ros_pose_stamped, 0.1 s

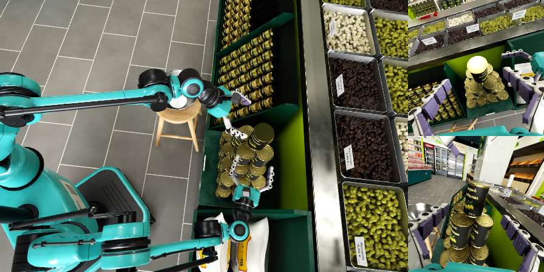R 730 -372 891, 84 53 -9, 54 -84 0, 116. L 766 -252 1010, 51 -58 -63, -75 -66 0, 116. Camera 390 -405 1759, 27 24 -93, 77 -63 6
right_pose: {position: {x: 0.7304, y: -0.3717, z: 0.8911}, orientation: {x: -0.708, y: -0.204, z: -0.648, w: 0.190}}
right_gripper: {position: 0.1160}
left_pose: {position: {x: 0.7664, y: -0.2517, z: 1.0098}, orientation: {x: 0.822, y: -0.374, z: 0.392, w: 0.176}}
left_gripper: {position: 0.1160}

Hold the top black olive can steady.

right_pose: {position: {x: 0.7627, y: -0.3502, z: 0.8823}, orientation: {x: -0.709, y: -0.207, z: -0.648, w: 0.187}}
right_gripper: {position: 0.1080}
left_pose: {position: {x: 0.7721, y: -0.2585, z: 1.0013}, orientation: {x: 0.822, y: -0.374, z: 0.392, w: 0.176}}
left_gripper: {position: 0.1000}
